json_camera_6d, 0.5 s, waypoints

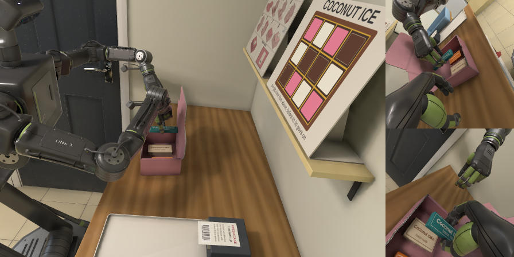R -130 -3 1108, 10 83 54, -12 -53 84, 32, tips 15 23 124, 23 70 125, 7 70 125, -10 43 56, -22 42 51. L -187 -117 1251, 10 81 57, -36 -51 78, 45, tips 15 -17 124, 23 -77 126, 7 -77 125, -10 -40 66, -21 -39 59. Base. Camera 706, 10 -85 -51
{"right": {"position": [-0.130, -0.003, 1.108], "rotation": [-0.987, 0.153, -0.044, -0.120, -0.533, 0.837], "gripper": 0.032, "thumb": [0.015, 0.023, 0.124], "index": [0.023, 0.070, 0.125], "middle": [0.007, 0.070, 0.125], "ring": [-0.010, 0.043, 0.056], "little": [-0.022, 0.042, 0.051]}, "left": {"position": [-0.187, -0.117, 1.251], "rotation": [-0.929, 0.282, -0.239, -0.356, -0.509, 0.784], "gripper": 0.045, "thumb": [0.015, -0.017, 0.124], "index": [0.023, -0.077, 0.126], "middle": [0.007, -0.077, 0.125], "ring": [-0.010, -0.040, 0.066], "little": [-0.021, -0.039, 0.059]}, "base": [0.000, 0.000, 0.000]}

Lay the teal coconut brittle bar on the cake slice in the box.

{"right": {"position": [-0.135, 0.028, 1.127], "rotation": [-0.987, 0.153, -0.044, -0.120, -0.534, 0.837], "gripper": 0.017, "thumb": [0.015, 0.030, 0.123], "index": [0.023, 0.066, 0.125], "middle": [0.007, 0.066, 0.124], "ring": [-0.010, 0.042, 0.056], "little": [-0.021, 0.042, 0.051]}, "left": {"position": [-0.187, -0.117, 1.252], "rotation": [-0.929, 0.282, -0.239, -0.356, -0.509, 0.784], "gripper": 0.045, "thumb": [0.015, -0.017, 0.124], "index": [0.023, -0.077, 0.126], "middle": [0.007, -0.077, 0.125], "ring": [-0.010, -0.040, 0.066], "little": [-0.021, -0.039, 0.059]}, "base": [0.000, 0.000, 0.000]}
